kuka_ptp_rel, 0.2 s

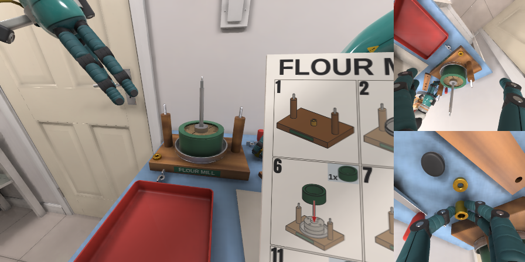R joints 100 76 -121 104 -84 28 95, 489 -305 844, 28 22 -93, -60 80 1, 15, tips 0 -15 145, 12 17 146, -12 18 146. L joints 109 61 -89 103 -71 55 84, 489 61 1038, 16 -39 -91, 93 37 0, 126, tips 0 83 140, 12 -83 142, -12 -83 142. Torso joints 478. Base. Head -14 24. Camera 198 -23 1066, 88 -23 -41, -25 -97 0

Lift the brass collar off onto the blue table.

R: PTP_REL {A1 -0.39, A2 -0.31, A3 -0.08, A4 -0.19, A5 -0.39, A6 -0.42, A7 0.31}
R: GRIP(0.3)
R: SET_middle({middle_x 0.0, middle_y -1.1, middle_z 0.0})
